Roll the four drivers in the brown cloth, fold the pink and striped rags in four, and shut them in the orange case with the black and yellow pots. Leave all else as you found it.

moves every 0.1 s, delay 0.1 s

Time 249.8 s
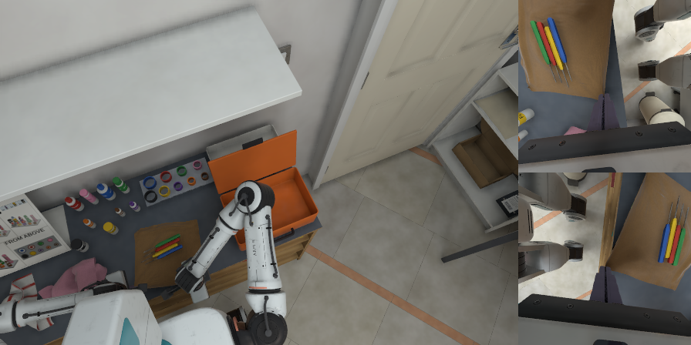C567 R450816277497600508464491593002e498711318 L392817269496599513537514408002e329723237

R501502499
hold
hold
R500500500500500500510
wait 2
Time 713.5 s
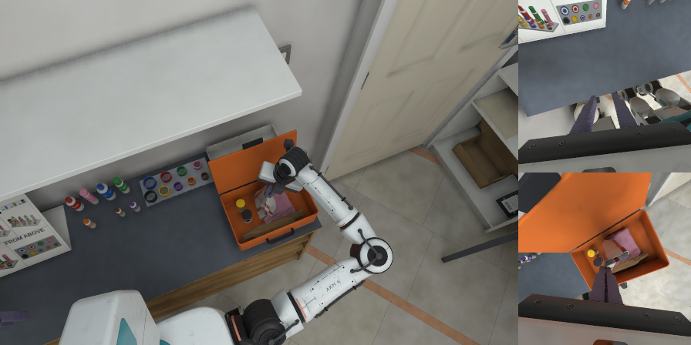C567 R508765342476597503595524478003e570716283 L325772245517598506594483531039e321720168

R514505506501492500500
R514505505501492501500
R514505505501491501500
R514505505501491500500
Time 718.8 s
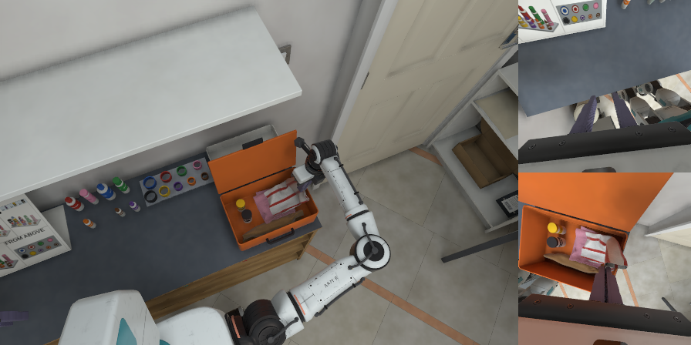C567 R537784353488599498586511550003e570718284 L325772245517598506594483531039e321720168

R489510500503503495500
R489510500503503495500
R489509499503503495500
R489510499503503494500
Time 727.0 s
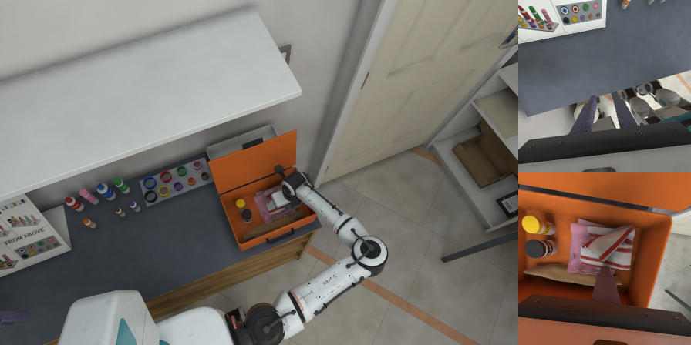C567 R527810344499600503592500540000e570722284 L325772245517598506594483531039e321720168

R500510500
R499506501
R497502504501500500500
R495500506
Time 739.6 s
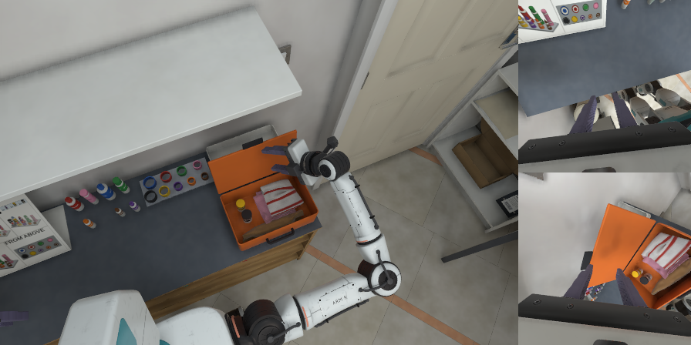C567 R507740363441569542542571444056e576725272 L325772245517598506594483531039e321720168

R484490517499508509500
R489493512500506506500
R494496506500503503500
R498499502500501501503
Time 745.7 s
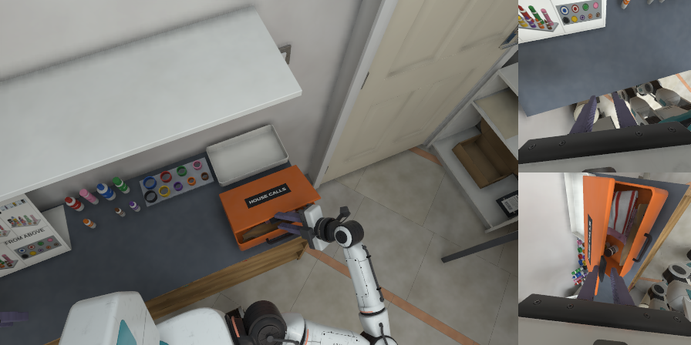C567 R516772320435568533530563429029e577747229 L326772245517598506594483530039e321720168

R501528497498500499500e497503492
R501526499498500499505e498503496
R501521499
R501518498499500499503
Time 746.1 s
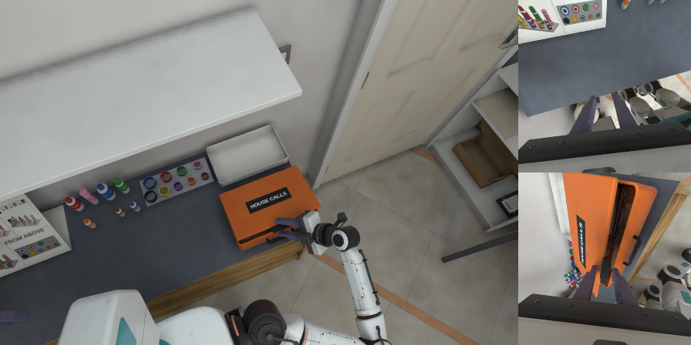C567 R517783319436570531531561427037e575749225 L325772245517598506594483531039e321720168

R501516499
R501514500499500499500
R500510500
R500506500499500500500
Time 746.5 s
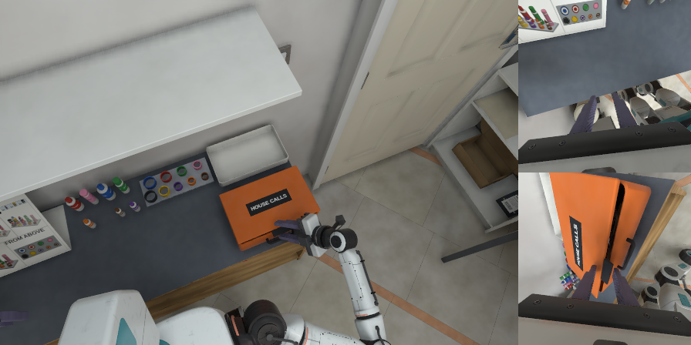C567 R517790318436571530532559426040e575749225 L325772245517598506594483531039e321720168

hold
R500501500500500500503
hold
hold
hold
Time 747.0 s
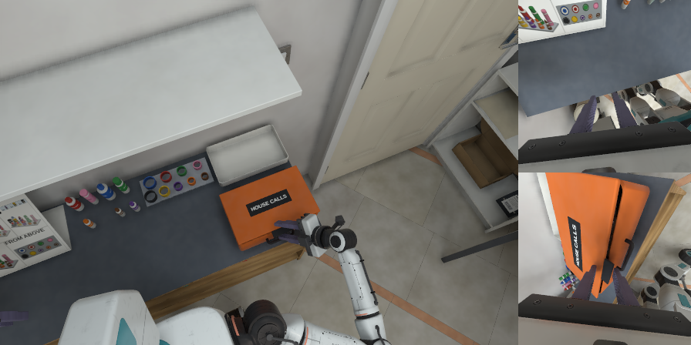C567 R517791318436571529532559426040e575748225 L325772245517598506594483531039e321720168

R500500500500500500503
hold
hold
R500502500
R500505500
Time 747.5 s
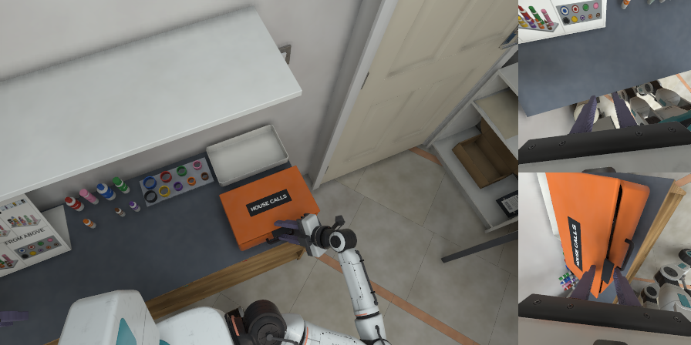C567 R517791318436571529532559426043e575748225 L325772245517598506594483531039e321720168

R500507500
R500508500
R501509500e503493501
R501509500498500499497e505490502
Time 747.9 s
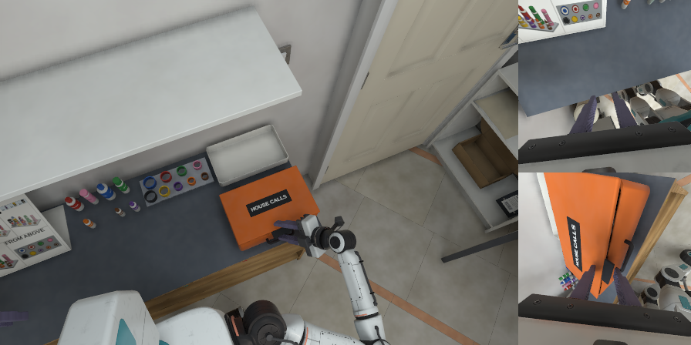C567 R517793318436570530532560427044e575749224 L325772245517598506594482530039e321720168

R501509500e504493502
R501508500498501499497
hold
hold
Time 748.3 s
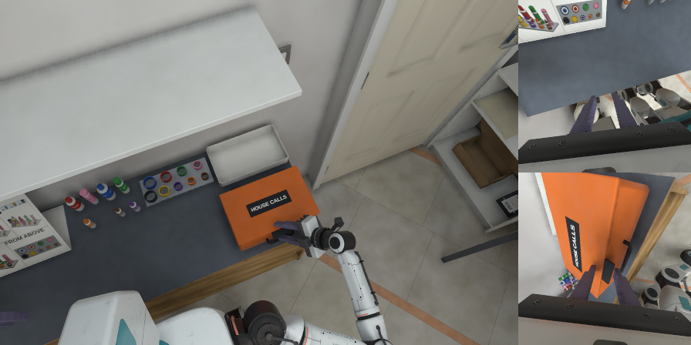C567 R517794318436570531531561427042e576747224 L325772245517598506594482531039e321720168

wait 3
R501503499
R501500499
R501497499
R501495499
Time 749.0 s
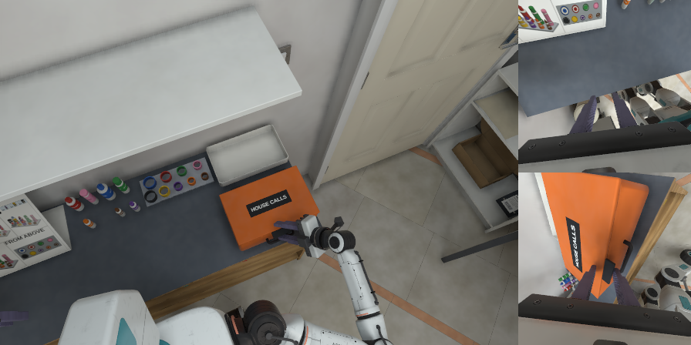C567 R517794318436571530531559426041e576746224 L325772245517598505594483531039e321720168

R500495500
R500496500
R500497500
R500497501
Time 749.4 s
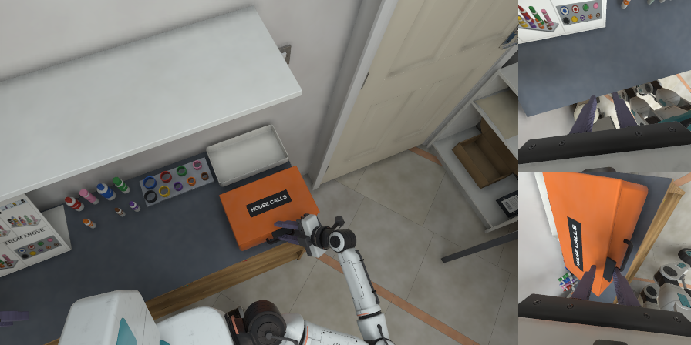C567 R517792318437572529532559425041e576745225 L325772245517598506594483531039e321720168

R500497501
hold
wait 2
R500500501501500500521
R500500500501500500522
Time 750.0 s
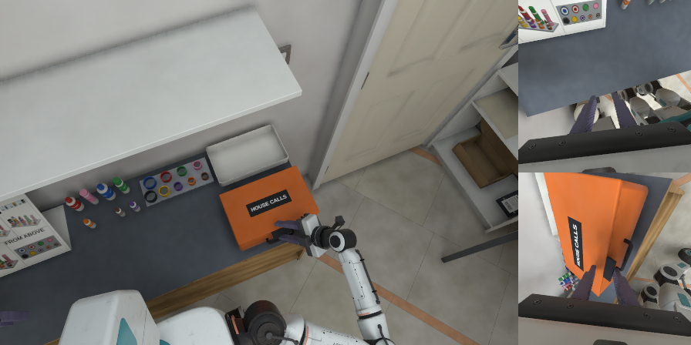C567 R517792318436572529532559425041e576745225 L325772245517598506594483531039e321720168

R502497499
R506493497500500500524
R510490494
R513487493499500500504
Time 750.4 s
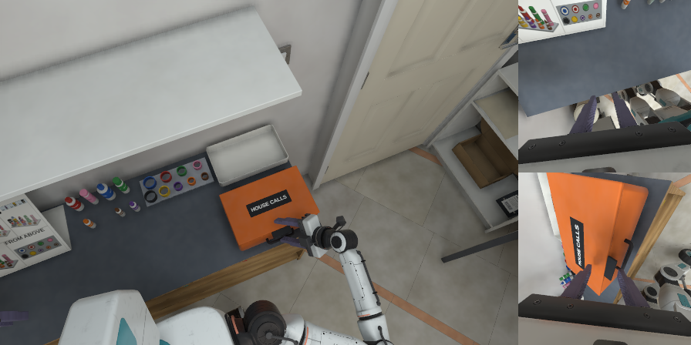C567 R518790318437571530532559426065e576745224 L325772245517598506594483531039e321720168

R515484494e498500495
R515481496500499500504
R517479497
R518477498500500500505
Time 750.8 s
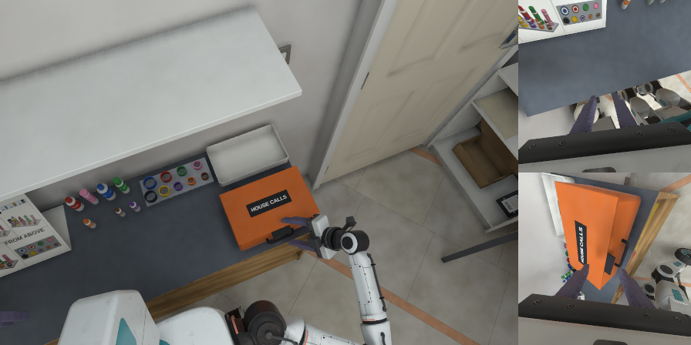C567 R525783315436571529532559426073e575744221 L325772245517598506594483531039e321720168

R519474499
R520474500e503496505
R517478500e502499505
R511484501
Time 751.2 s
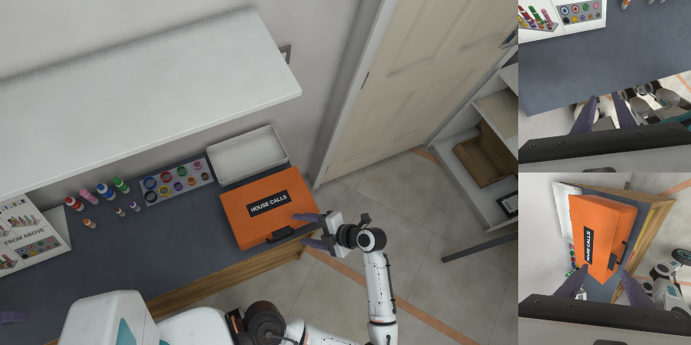C567 R533772315437572529532559426078e576742222 L325772245517598506594483531039e321720168

R505492501
hold
hold
hold
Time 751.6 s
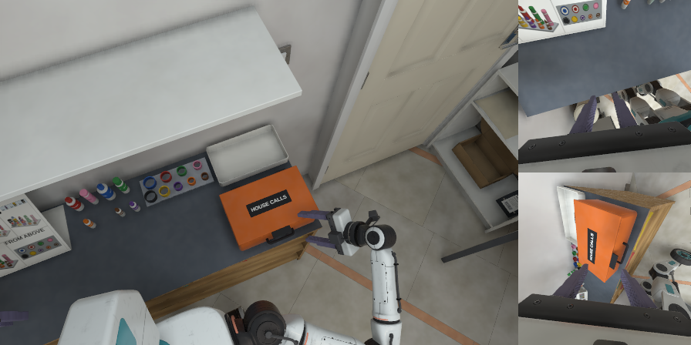C567 R536768315437571529532559426078e577741223 L325772245517598506594483531039e321720168

hold
hold
hold
hold
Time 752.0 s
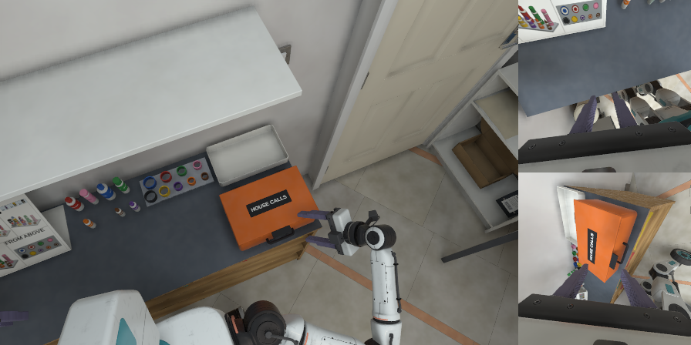C567 R536768315437571529532559426078e577741223 L325772245517598506594483531039e321720168

hold
hold
hold
hold
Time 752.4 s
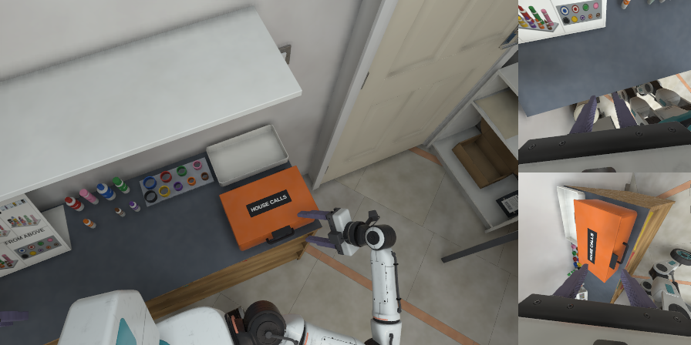C567 R536768315437571529532559426078e577741223 L325772245517598506594483531039e321720168

done
